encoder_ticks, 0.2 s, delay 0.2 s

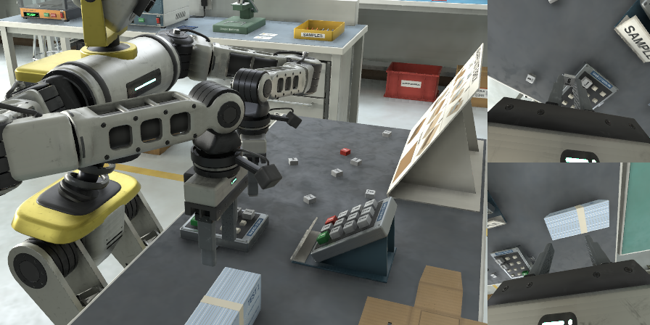R joints 114 61 -105 120 -77 89 -122, 369 -242 141, 0 0 -100, 0 -100 0, 60. L joints 76 32 -78 130 -96 101 -59, 295 80 72, 0 0 -100, 41 -91 0, 20. Torso joints 354. Base. Camera 670 -878 588, -35 84 -41, 93 38 -1
3346,2747,848,3417,1172,3065,655,60,2917,2414,1155,3529,953,3193,1372,20,354,0,0,2048

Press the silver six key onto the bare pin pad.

3345,2747,848,3418,1170,3064,655,60,2960,2196,1079,3422,946,3151,1250,0,355,0,0,2048
